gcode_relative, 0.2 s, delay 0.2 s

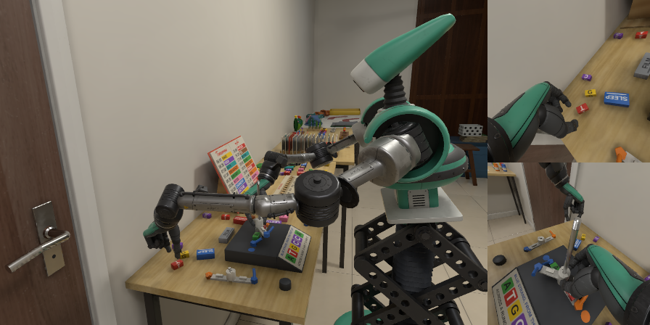R 452 200 88, -26 36 -89, 82 57 -1, 9, tips 15 29 124, 16 63 125, 7 45 63, -10 43 56, -22 42 51. L 641 403 69, -8 -15 -98, -89 45 1, 17, tips 15 -24 124, 15 -70 125, 6 -43 74, -10 -40 66, -21 -39 60. Base. Camera 182 1073 519, 32 -91 -25, -95 -32 -4

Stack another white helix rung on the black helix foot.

T1 G91 G1 X0.0 Y-0.1 Z2.1 A0.0 B0.0 C0.0 S0.0
T1 M100 (index) -0.1 -1.8 -0.8
T2 G91 G1 X0.0 Y0.0 Z0.0 A0.0 B0.0 C0.0 S17.4
